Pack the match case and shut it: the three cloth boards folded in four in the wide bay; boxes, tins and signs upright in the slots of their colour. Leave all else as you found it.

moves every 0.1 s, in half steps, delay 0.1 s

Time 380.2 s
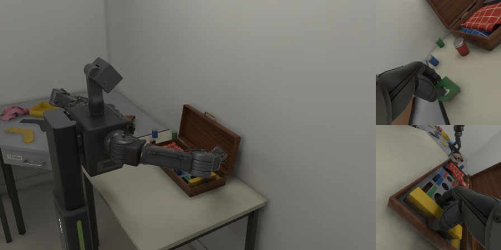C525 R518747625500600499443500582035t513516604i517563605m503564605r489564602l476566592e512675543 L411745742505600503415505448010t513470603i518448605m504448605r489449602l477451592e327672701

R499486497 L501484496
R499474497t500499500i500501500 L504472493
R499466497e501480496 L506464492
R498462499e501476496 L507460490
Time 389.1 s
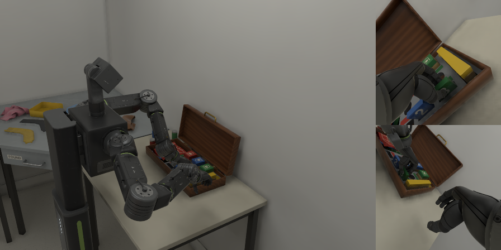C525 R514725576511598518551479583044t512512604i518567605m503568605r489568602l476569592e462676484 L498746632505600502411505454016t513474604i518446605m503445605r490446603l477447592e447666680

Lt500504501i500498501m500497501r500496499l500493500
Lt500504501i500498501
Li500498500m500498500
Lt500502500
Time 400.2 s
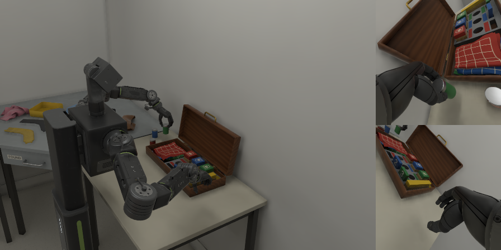C525 R514725576511598518551479583044t512512604i518567605m503568605r489568602l476569592e462675484 L466730742500600500405500530030t512480604i518438605m503438605r490443602l477441592e380670721

L525494404498522499500
L526494402498522499500
L526494402498522499500
L524496401500522500500e523494498
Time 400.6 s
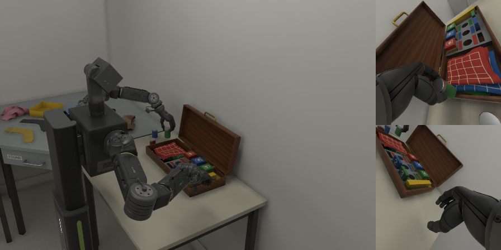C525 R514725576511598518551479583044t512512604i518567605m503568605r489568602l476569592e462676484 L471729725501600500410500543030t512480604i518438605m503437605r490443602l477441592e381668721

L524496401500524500500e530490498
L524496401499524502500e533490498
L526496402499524502500e538492496
L526496402498522499500e541494496
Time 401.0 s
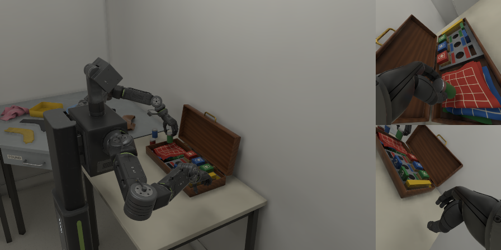C525 R514725576511598518551479583044t512512604i518567605m503568605r489568602l476569592e462676484 L475729710500600501415500553030t512480604i518438605m503437605r490443602l477441592e384667721

L525496404498522499500
L531498406498520499500
L536500409500520500500
L541500412500520500500
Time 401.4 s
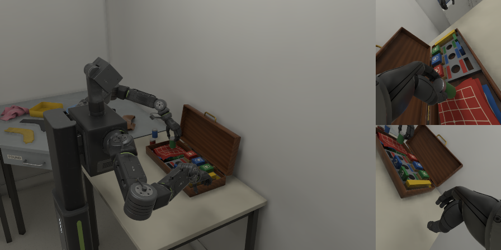C525 R514725576511598518551479583044t512512604i518567605m503568605r489568602l476569592e462675484 L480729695500600500422500563030t512480604i518438605m503437605r490443602l477441592e391666720

L543500413500520500500e570496481
L543500413498518499500
L543500413498518499500
L543498413498518499500
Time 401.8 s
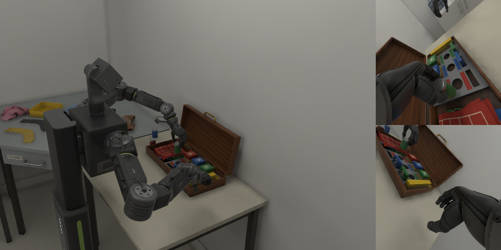C525 R514725576511598518551479583044t512512604i518567605m503568605r489568602l476569592e462676484 L487729681500600500430500571030t512480604i518438605m503437605r490443602l477441592e402666718

L543500413500520500500
L543500413501520498500e571502465
L543500413499520497500e574502460
L543500413499518497500
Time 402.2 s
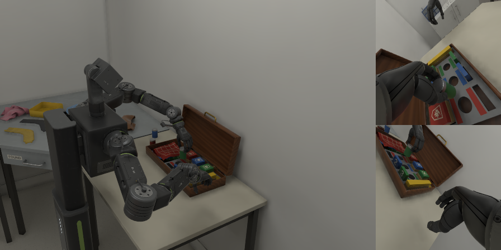C525 R514725576511598518551479583044t512512604i518567605m503568605r489568602l476569592e462676484 L495729666500600500438500579030t512480604i518438605m503437605r490443602l477441592e414667713

L542500415498518499500
L540500414500518500500
L540500414500518500500
L541500412498518499500e565512442
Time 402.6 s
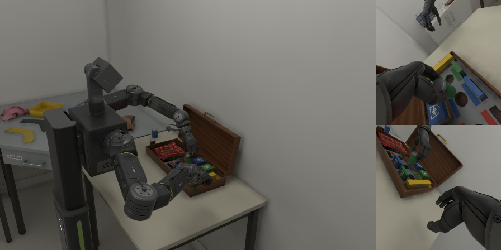C525 R514725576511598518552479583044t512512604i518567605m503568605r489568602l476569592e462675484 L502730652500600500447500585030t512480604i518438605m503437605r490443602l477441592e426668705

L540502418499518497500
L529510442
L514522468
L502530489
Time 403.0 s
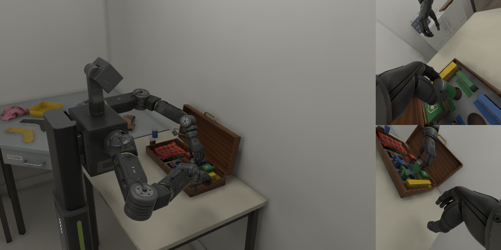C525 R514725576511598518552479583044t512512604i518567605m503568605r489568602l476569592e462675484 L509731640500600500455500589030t512480604i518438605m503437605r490443602l477441592e436670696

L498532499
L497534501
L497532501
L497522501
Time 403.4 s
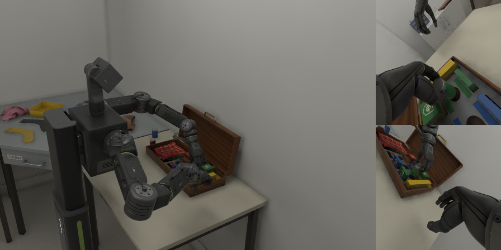C525 R514725576511598518551479583044t512512604i518567605m503568605r489568602l476569592e462675484 L509736639500600500455500589030t512480604i518438605m503437605r490443602l477441592e437673695

hold
hold
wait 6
L496500502
L496502502
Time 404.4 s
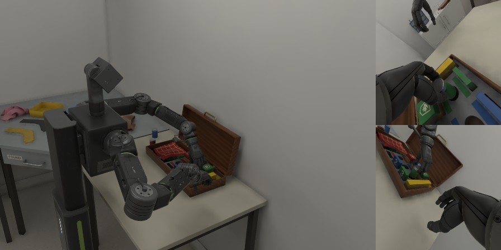C525 R514725576511598518551479583044t512512604i518567605m503568605r489568602l476569592e462675484 L509739639501600500455500589030t512480604i518438605m503437605r490443602l477441592e437675694

L496504502
L497506501
L497506501
L497506501
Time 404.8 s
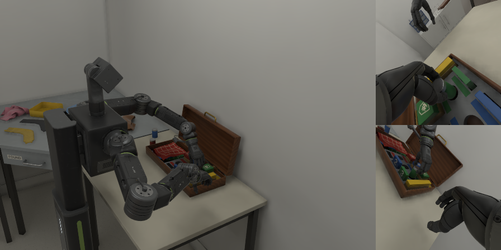C525 R514725576511598518551479583044t512512604i518567605m503568605r489568602l476569592e462675484 L509740640501600500455500589030t512480604i518438605m503437605r490443602l477441592e437676694

L496506502
L496508502
L497510501
L497512501
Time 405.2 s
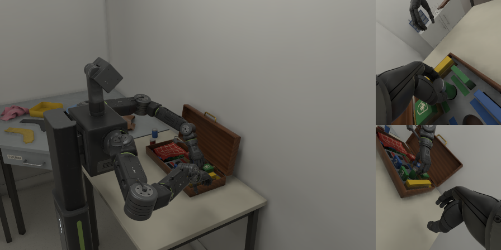C525 R514725576511598518551479583044t512512604i518567605m503568605r489568602l476569592e462675484 L509741640501600500455500589030t512480604i518438605m503437605r490443602l477441592e437677694

L497514501
L497516501
L497518501e503508495
L497518501e503506495
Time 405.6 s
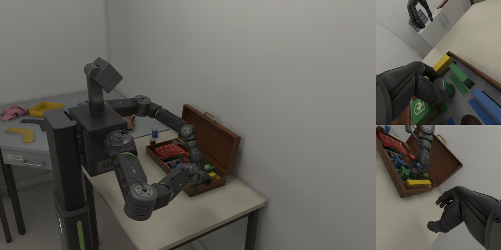C525 R514725576511598518551479583044t512512604i518567605m503568605r489568602l476569592e462675484 L509744640501600500455500589030t512480604i518438605m503437605r490443602l477441592e437678694

L497514501
L497510501
L497506501
L497506501
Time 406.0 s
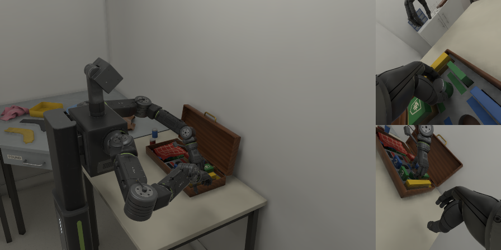C525 R514725576511598518551479583044t512512604i518567605m503568605r489568602l476569592e462676484 L509746640501600500455500589030t512480604i518438605m503437605r490443602l477441592e437679693

hold
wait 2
Lt501492498i500506499m500503499
Lt500501500i500501500m500501500
Li500499500m500499500r500499500l500499500
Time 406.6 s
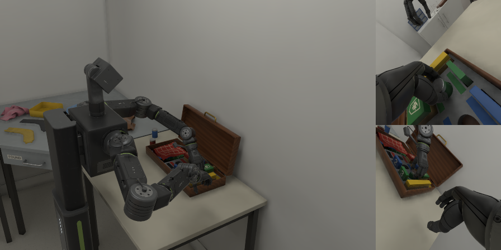C525 R514725576511598518551479583044t512512604i518567605m503568605r489568602l476569592e462676484 L509747640501600500455501589030t512480604i518438605m503438605r490443602l477441592e437680693

Lt500501500i500498500m500498500r500498500l500498500
Lt500501500i500497500m500497500r500497500l500497500
Ll500497500
Li500499500
Li500501500m500501500r500499500
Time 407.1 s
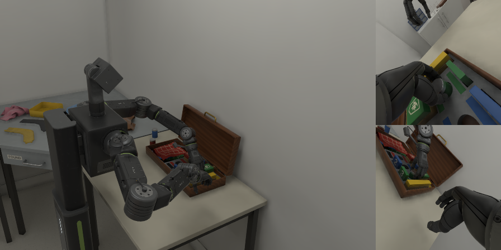C525 R514725576511598518551479583044t512512604i518567605m503568605r489568602l476569592e462676484 L509747640501600500455500589036t512483604i518434605m503435605r490440602l477438592e437680693

Lt500504500i500499500m501500500r500494500l500494500
Lm500499500
Li500499500m500499500
hold
Lt501503500i500499500m500498500r500497500l500498500
